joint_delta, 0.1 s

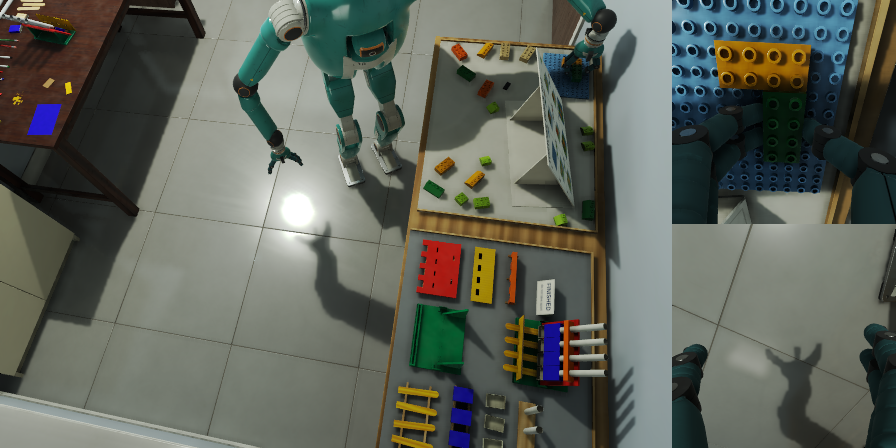R joints 8 44 -59 59 -150 18 132, 73 -419 340, 0 -1 -100, 1 100 -1, 126, tips 0 -75 146, 12 74 147, -12 74 147. L joints 52 96 -56 61 -70 71 37, 400 682 815, -2 -1 -100, 51 86 -2, 25, tips 0 21 144, 12 -22 146, -12 -22 146. Torso joints 425. Base. Camera 1325 -385 2304, -41 4 -91, 32 94 -10

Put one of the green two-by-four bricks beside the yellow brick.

R499501502503498502501500i500500500m500500500 L500496499497499499498501t500502500i500499500m500499500 B500500500
